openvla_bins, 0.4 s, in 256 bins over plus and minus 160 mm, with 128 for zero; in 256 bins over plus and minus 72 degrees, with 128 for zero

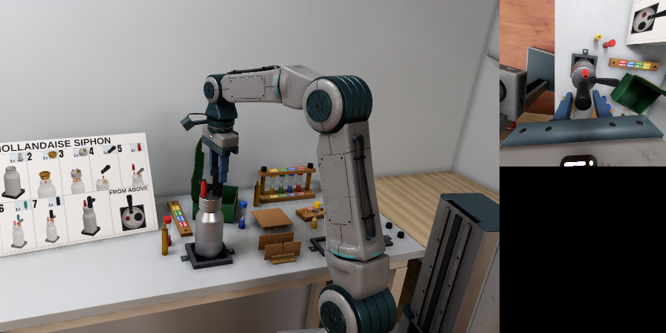R -82 21 1100, -7 92 38, -53 -36 77, 38. Base. Camera 689, 7 -92 -38

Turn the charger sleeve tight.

128 128 128 134 49 96 88 128 128 128
